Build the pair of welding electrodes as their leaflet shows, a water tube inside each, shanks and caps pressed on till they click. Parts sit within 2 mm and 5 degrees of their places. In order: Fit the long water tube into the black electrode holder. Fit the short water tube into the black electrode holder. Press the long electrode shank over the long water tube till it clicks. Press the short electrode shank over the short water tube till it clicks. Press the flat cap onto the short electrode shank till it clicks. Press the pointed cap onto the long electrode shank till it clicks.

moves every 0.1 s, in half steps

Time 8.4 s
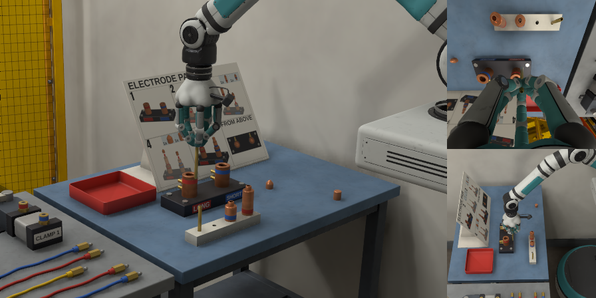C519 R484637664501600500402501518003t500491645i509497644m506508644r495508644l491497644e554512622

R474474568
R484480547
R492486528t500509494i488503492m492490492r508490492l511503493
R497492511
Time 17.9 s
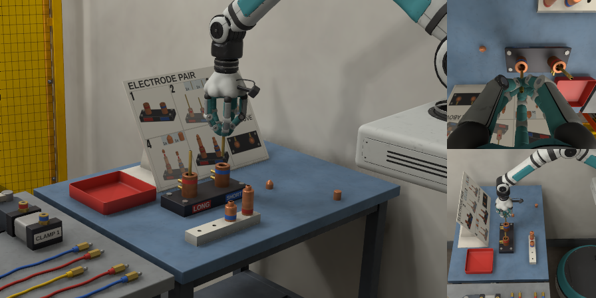C519 R499639694500600500402500518004t500490646i510497646m506508645r495508646l490497645e560518636

R503524501t501504498i496501498m498497498l502500499
R504536501
R504544501t501504497l503501498
R503540501t501505497r504495497
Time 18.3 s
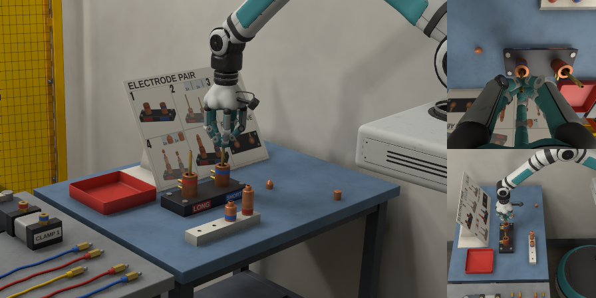C519 R500648694500600500402500518004t500490646i510497646m506508645r494508646l490497645e558522638

R502534499
R504526499t501505497i495502497m497496497r505495496l504501498
R504524499t501506497i494502497r505494496l505501498
R502520499t501506497
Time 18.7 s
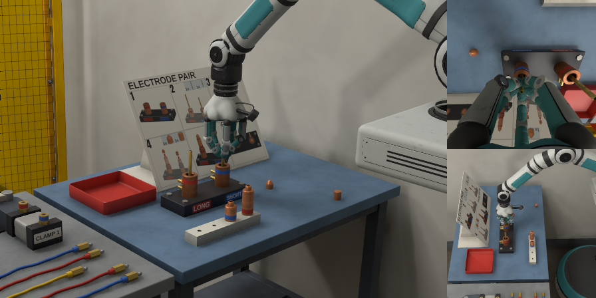C519 R500654694500600500402500518004t500490646i510497646m506508645r495508646l490497645e557526640

R502518499t501506497m496495497
R502510499t501505497
Rt501505497i495501497m497496498l504501498
R504502499t501505497m497496497l504501497
Ri494502496
Ri495502497r504495496
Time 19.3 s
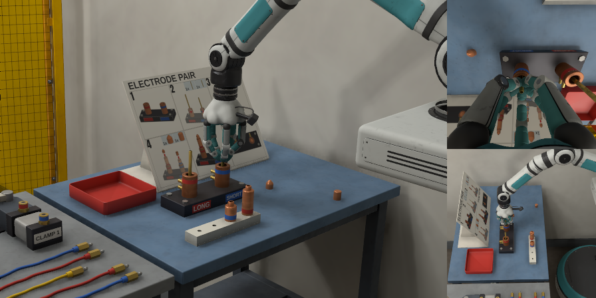C519 R499656694500600500402500518004t500490646i509497645m506508645r495508646l490497644e556527640

R504500499t500501499i498501499m499499499r501498499l501500500
R504498499t500499500i501500500m500500501r500501500l500500501
Rm501501500r500501500l499500500
R502496499t500499500i501500500r500501500l499500500
R502486499t500499500i501499500m501501500r499501500
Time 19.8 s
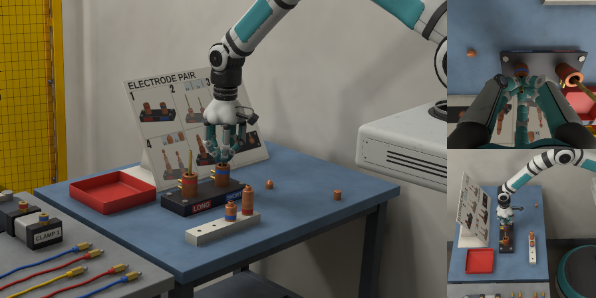C519 R500656694500600500402500518007t500489646i511497646m507509645r494510646l489497645e556527640

R503472497t500497500i503499500m502503500r498502500l497499500
R511456482506500506500t500493500i507498500m504506500r495506500l493498500
R519448462513500513500t500490501i510497501m506509501r493508500l489496501
R527466436517500520500t500488500i512496501m508510501r492510500l487496501
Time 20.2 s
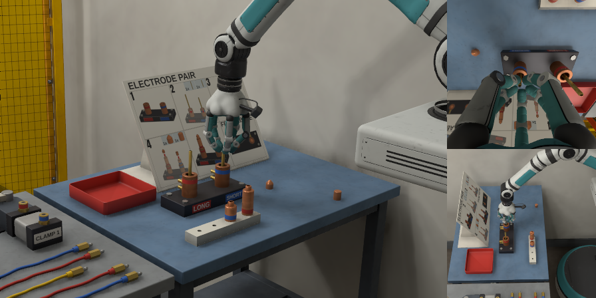C519 R501648690495600505402495518019t500482646i517495646m510514645r490514646l483495645e560517635

R533494417518500523500t500491500m506508501
R537510410515500520500i506498500l495498501
R539512407509500514500
R539514407499500504500
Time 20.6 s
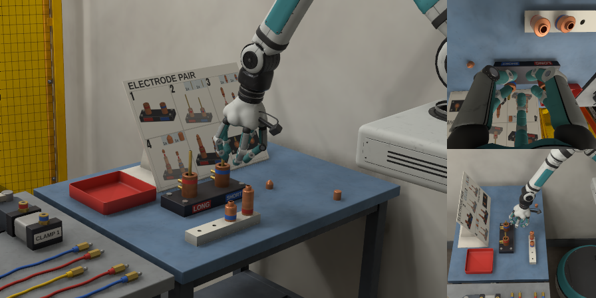C519 R508648671481597516404478516038t500473646i525492646m516522646r485521646l474492646e566504624

R535514410492500494500
R530524425486500484500
R523536442482498477500
R512548466482500477500
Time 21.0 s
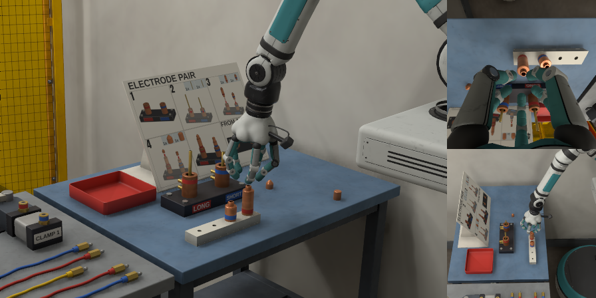C519 R514654654491599507402490518038t500473646i526492646m516522646r484522646l474491647e563504620

R505550490485500482500
R503542501490500489500
R503530501
R502514499
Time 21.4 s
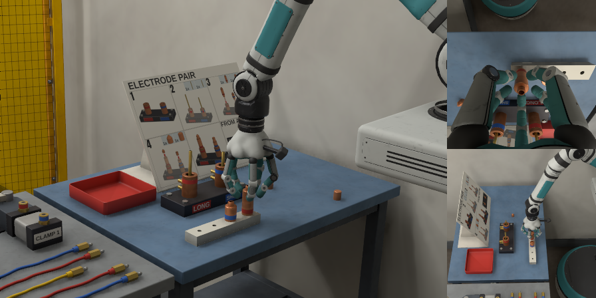C519 R515663653500600500402501518038t500473646i526492646m516522646r484522646l474491647e556512625

R504504499
hold
hold
hold
Rt500502500i498501500m499498500r501498500l503501500
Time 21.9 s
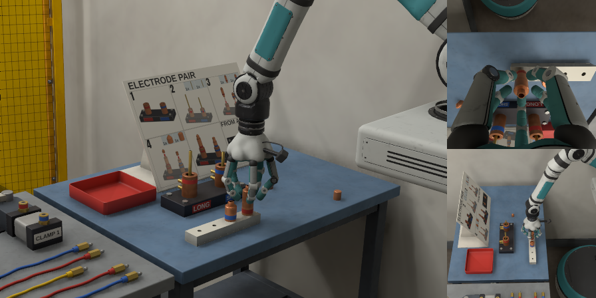C519 R515664653500600500402500518038t500473646i526492646m516522646r484522646l474491647e556513625

Rt500504500i496501500m497497500r502497500l505502500
Rr502497500
Rt500504500i496501500m497496500r502496500l505502499
Rt500504500i496501500m498496500r502496500l505502499
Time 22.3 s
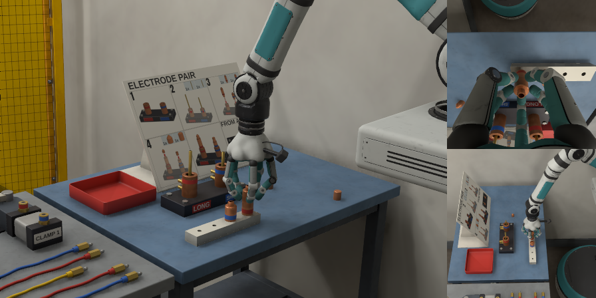C519 R515664653500600500402500518029t500478646i522493646m513519646r487518646l480493646e556512625

Rt500504500i496501500m498496500r503496500l505502500
Rt500504500i496501500m497496500r503497500l499500500
Rt500499500i496502500m497496500r501500500l499500500
R502498499t500501499i499500499m499499499r501499499l502501499
Rt500510495i487504492m492489492r509487492l516505492
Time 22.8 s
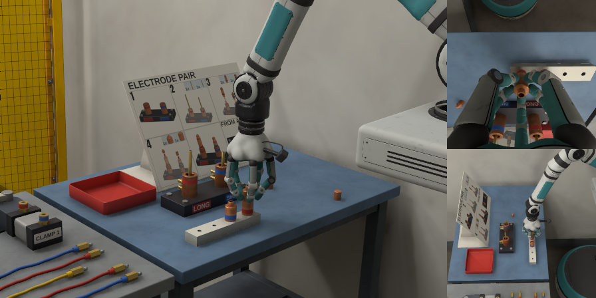C519 R515664653500600500402500518025t500479647i519494647m511516647r488517647l480494647e556512625

Rt500519489i476508484m485480483r516478483l527509483
Rt500520489i475509483m484478483r517477482l528509482
R502490499t500519489i475508483m484479483
R502478499t500519489i474508483m484478482r516477482l526509482
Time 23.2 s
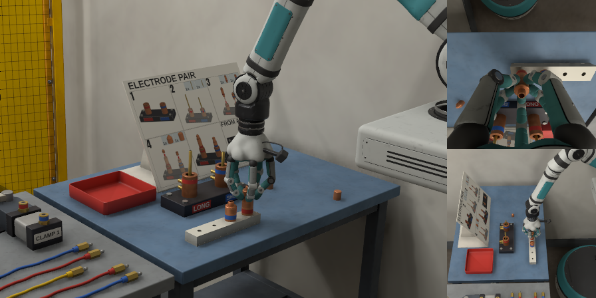C519 R515664653500600500402500518020t500482646i518495645m511514646r489515646l483494646e556512625

R501458502t500519488i473507482m483477481r516477481l527509481
R497430505t500521487i471508480m482476479r518475479l529510479
R483416512t500523485i469509477m480474476r520473476l532511476
R460418526t500525483i466510473m479471472r521471472l534511472
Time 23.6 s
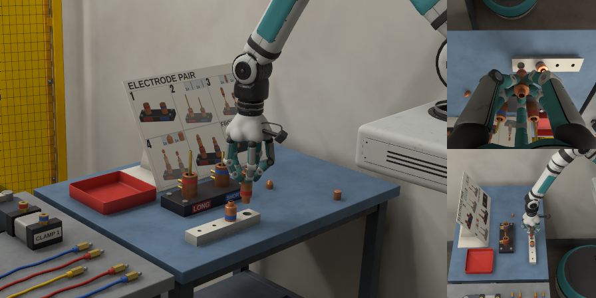C519 R513651654500600500402500518020t500482645i517495645m511514646r489515646l483495646e562505621

R441428539
R429436547
R425440548
R424440549
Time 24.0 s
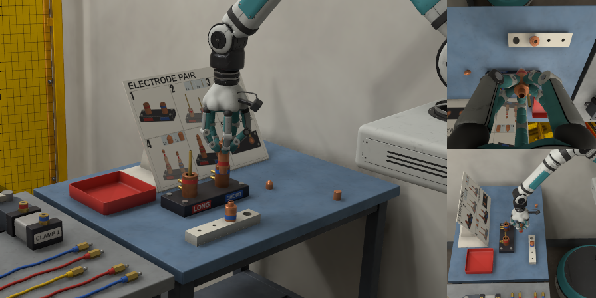C519 R498637664500600500402501518020t500482645i517495645m511514645r490514646l484495646e561506621

R427442547
R433444546
R445454537
R464468525m478472473r521471473
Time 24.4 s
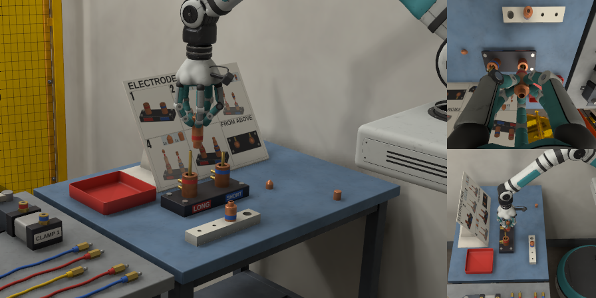C519 R484627672501600500402501518020t500482645i517495645m511514645r490514646l484495646e556512624

R482480515
hold
hold
R504496499
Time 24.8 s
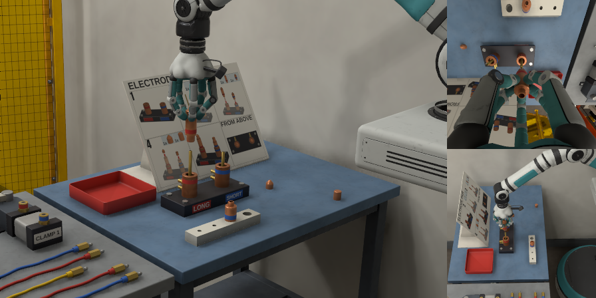C519 R480624675500600500402500518020t500482645i517495645m511514645r489514646l484495646e555513625

hold
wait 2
R503508501
R503522501
R504530501
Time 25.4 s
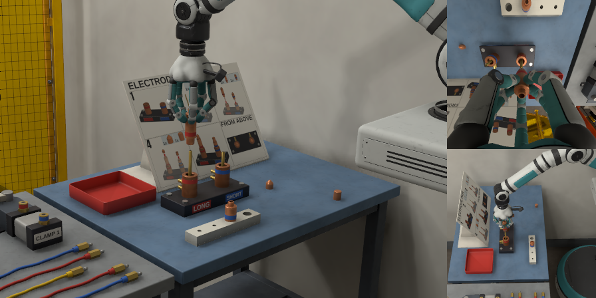C519 R480627675500600500402500518020t500482645i517495645m511514645r489514646l484495646e554515625

R504530501i466509473r521472473l534512473
R504536501
R502544499
R504550499
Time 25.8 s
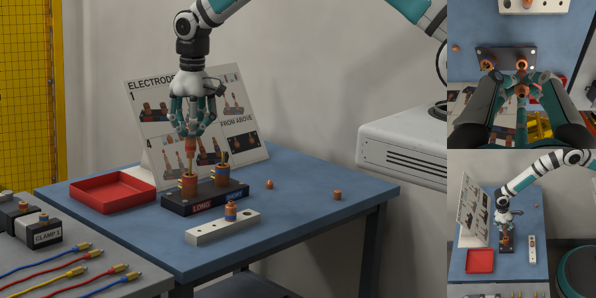C519 R480636675500600500402500518020t500482645i517495645m511514646r490515646l484495646e552519627

R504548499
R504540501
R503532501
R502526499
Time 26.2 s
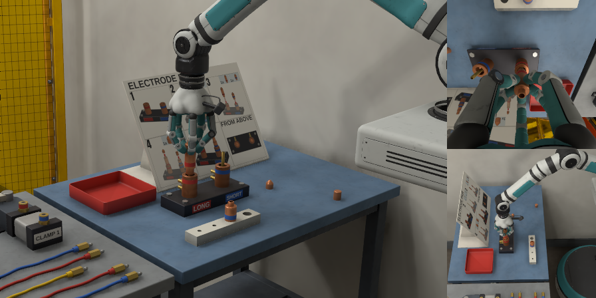C519 R480645675500600500402500518020t500482645i517495645m511514646r490515646l484495646e549524629

R504524499
R504518501
R504516501
R504520499
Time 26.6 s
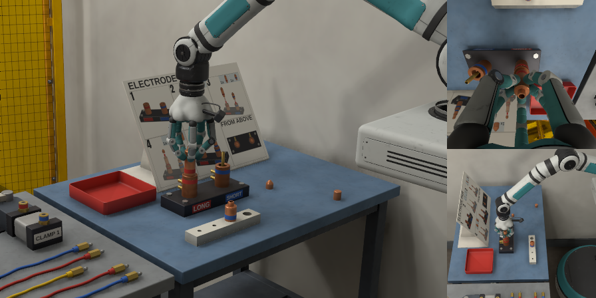C519 R480649675500600500402500518020t500482645i517495645m511514645r490515646l484495646e548526629

R504524499
R504524501i466511473r521471473l534511472
hold
hold
R502518499
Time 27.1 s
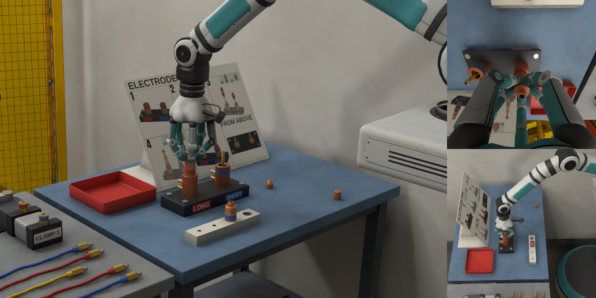C519 R480649675500600500402500518019t500482645i518495645m511514645r490514645l484495645e548527630

R502512499
R503506501
R503500501
R503496501
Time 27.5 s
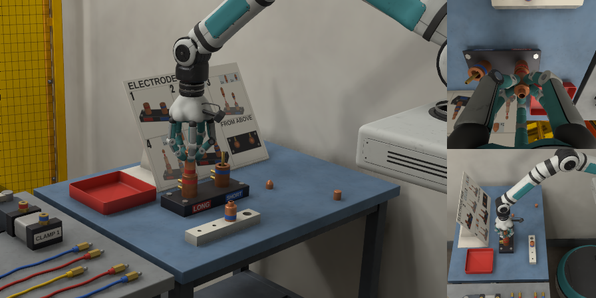C519 R480649675500600500402500518019t500482645i518495645m511514645r490514645l484495645e548526629

R503492501
R503490501
hold
hold
R503494501t500513492i481506488m488484488r512484488l519506488
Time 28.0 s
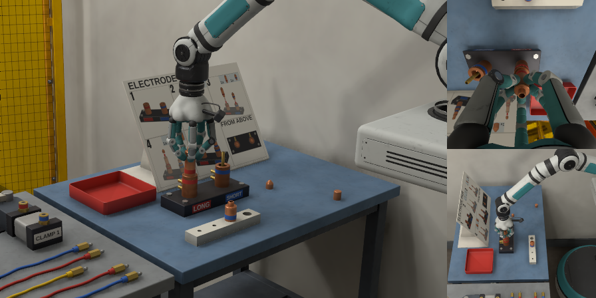C519 R480649675500600500402500518020t500482645i518495645m512514646r490514645l484495645e548526629

R503496501t500499500i499500500m500499500r500499500l501500500
R503498501i501500500m500501500r499500500l499500500
Rr499500500
Rt500500499m500500499r500500499l500500499
Ri500500499m500500499r500500499l500500499
R502490499t500496499i504499499m502504499r497504499l496499499
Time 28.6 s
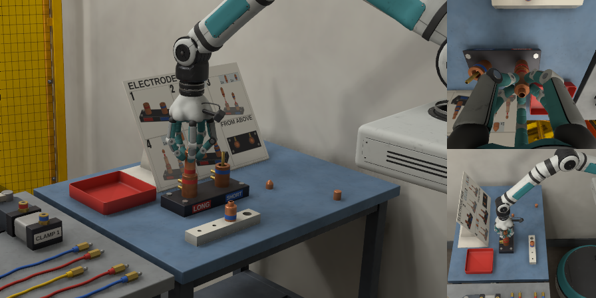C519 R480649675500600500402500518025t500479645i520494646m513516646r488516646l482494646e548526629

R504474499501500502500t500493500i506498500m503507500r495507500l492498500
R508450493505500509500t500493501i506498501
R516436484511500515500t500497501i503498501m502504501r498503501l495499501
R534448463513500521500l498499501
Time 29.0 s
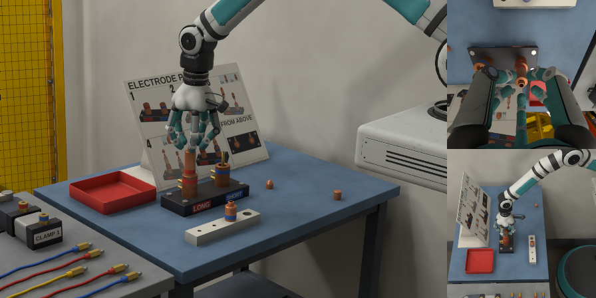C519 R481640674494600504402493518039t500472646i526492646m516522646r484522646l475492646e553516626

R549474446515500525500r500500501
R557504437515500525500
R558530432511500521500
R556544433507500515500
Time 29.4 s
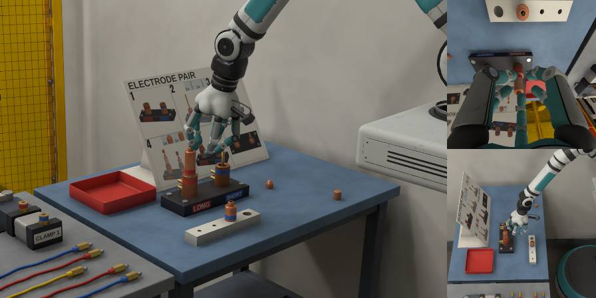C519 R491640661477596514405474516039t500473646i526491646m516522646r484522647l474491646e563502617

R556546433501498504500
R554548435494498494500
R549552439489500485500
R537562458486500477500
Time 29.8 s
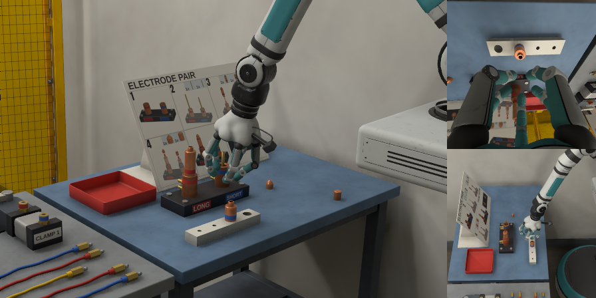C519 R502651647479597512404478517039t500473646i526491646m516522646r484522647l474491646e561502614

R518572479484500472500
R504568494485500473500
R502558499489500479500
R503542501494500487500
